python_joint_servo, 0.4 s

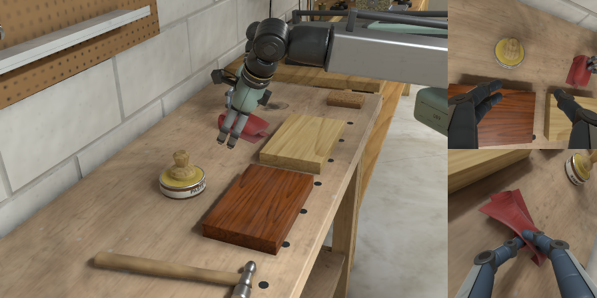R joints 56 86 220 35 -93 -65, 505 -600 45, 41 41 -81, 88 3 47, 7, tips 0 -6 145, 12 7 147, -12 30 147. L joints -30 98 236 18 -76 81, 656 -262 170, 17 -44 -88, -64 -73 24, 84, tips 0 61 146, 12 -41 147, -12 -41 147. Torso joints 664. Camera 969 613 615, -28 -84 -47, -94 34 -5
right.servo_j([0.982, 1.493, 0.220, 0.610, -1.623, -1.130])
right.gripper.move(0.007)
right.move_thumb(0.000, -0.006, 0.145)
right.move_index(0.012, 0.007, 0.147)
right.move_middle(-0.012, 0.030, 0.147)
left.servo_j([-0.520, 1.711, 0.236, 0.315, -1.323, 1.407])
left.gripper.move(0.084)
left.move_thumb(0.000, 0.061, 0.146)
left.move_index(0.012, -0.041, 0.147)
left.move_middle(-0.012, -0.041, 0.147)
torso.move(0.664)

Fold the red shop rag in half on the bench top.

right.gripper.move(0.000)
right.move_thumb(0.000, 0.007, 0.138)
right.move_index(0.012, -0.006, 0.141)
right.move_middle(-0.012, 0.029, 0.147)
left.servo_j([-0.653, 1.654, 0.229, 0.388, -1.180, 1.310])
left.gripper.move(0.077)
left.move_index(0.012, -0.033, 0.147)
left.move_middle(-0.012, -0.033, 0.147)
